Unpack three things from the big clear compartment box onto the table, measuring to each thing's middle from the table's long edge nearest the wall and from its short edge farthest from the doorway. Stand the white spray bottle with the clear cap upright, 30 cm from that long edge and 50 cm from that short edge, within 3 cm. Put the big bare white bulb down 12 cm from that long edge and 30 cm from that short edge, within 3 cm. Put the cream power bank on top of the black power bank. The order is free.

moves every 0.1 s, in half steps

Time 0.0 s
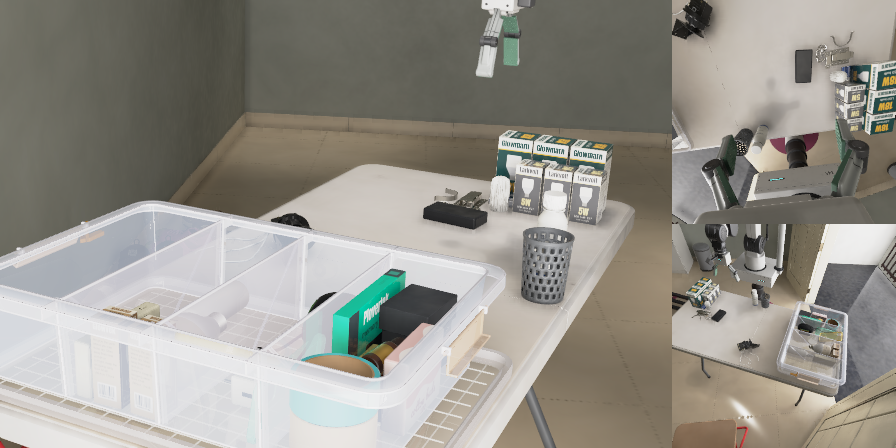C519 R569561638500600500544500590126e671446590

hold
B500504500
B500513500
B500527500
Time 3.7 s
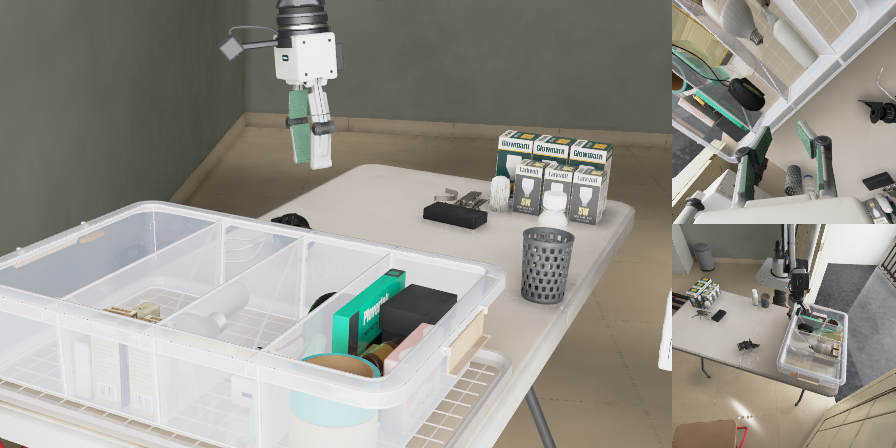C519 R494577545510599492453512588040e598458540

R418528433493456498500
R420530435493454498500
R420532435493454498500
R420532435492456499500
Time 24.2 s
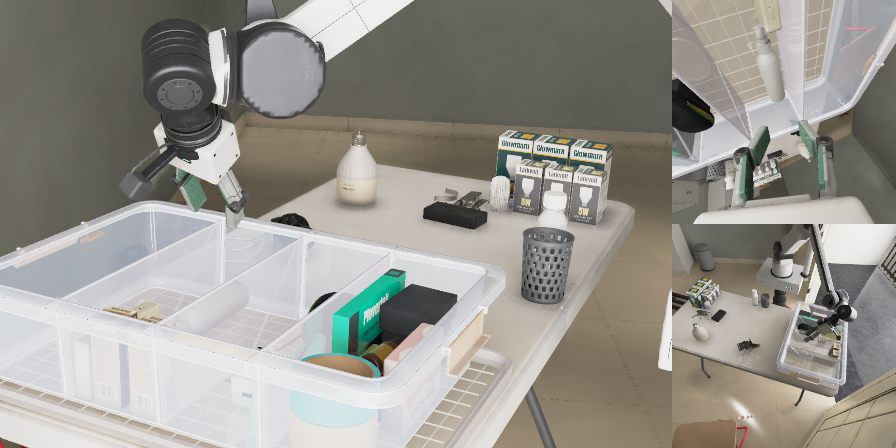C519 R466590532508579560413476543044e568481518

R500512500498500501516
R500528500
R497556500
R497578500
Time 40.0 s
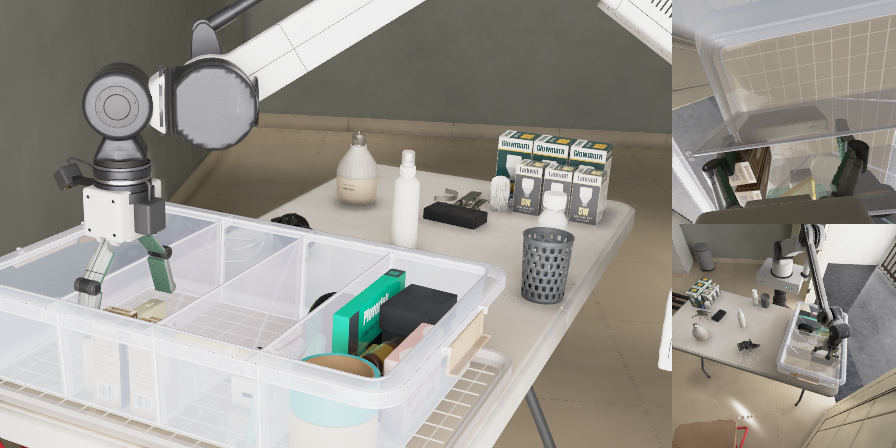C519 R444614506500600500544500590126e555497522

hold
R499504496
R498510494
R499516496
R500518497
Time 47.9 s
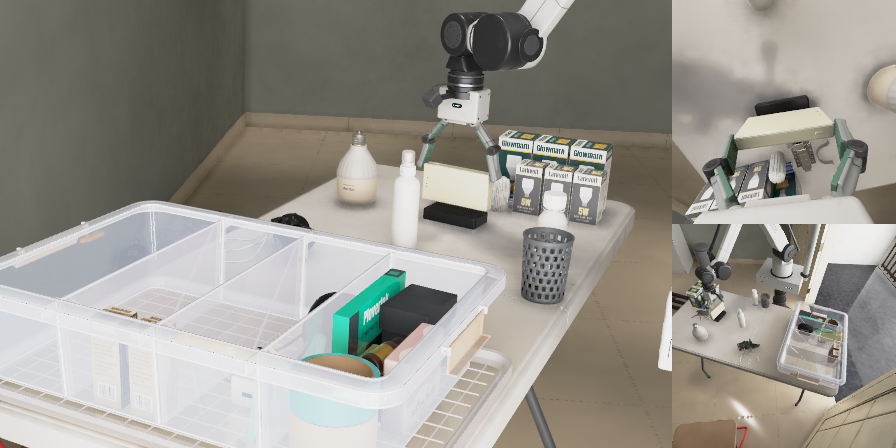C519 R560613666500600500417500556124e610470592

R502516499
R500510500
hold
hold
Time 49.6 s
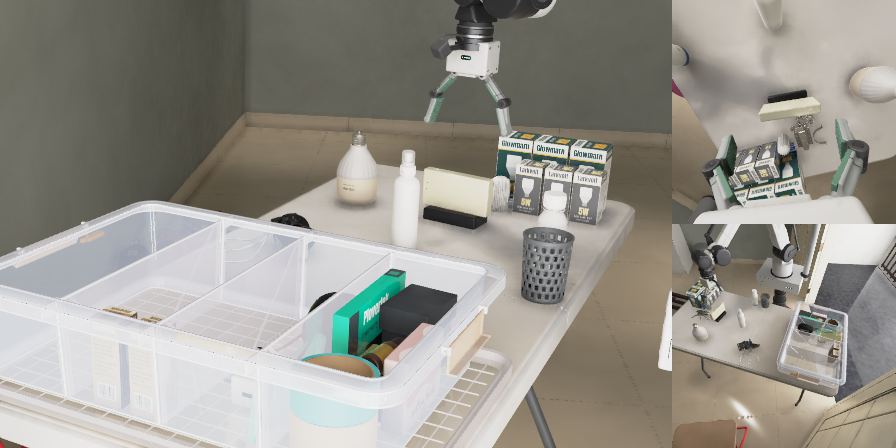C519 R562589662500600500418500557126e619458577

R513446478
R506472489
hold
hold
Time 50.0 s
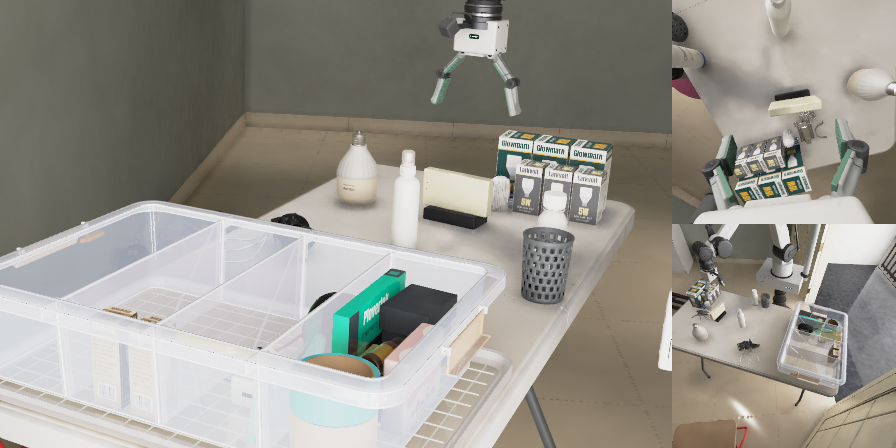C519 R564582659499600500418500557126e623455572

hold
hold
hold
hold
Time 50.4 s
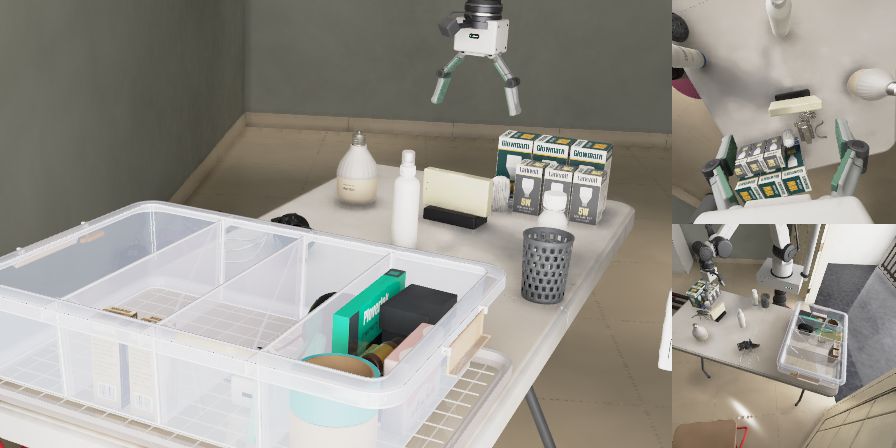C519 R564582659499600500418500557126e623455572

hold
hold
hold
hold
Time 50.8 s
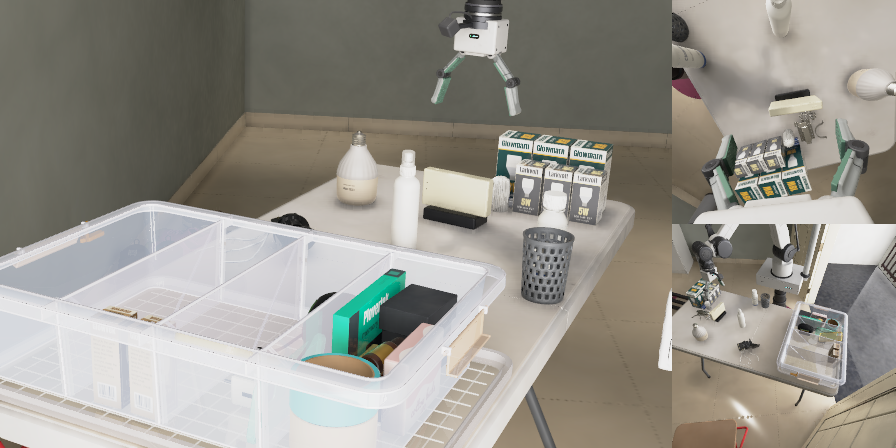C519 R564582659499600500418500557126e623455572

done
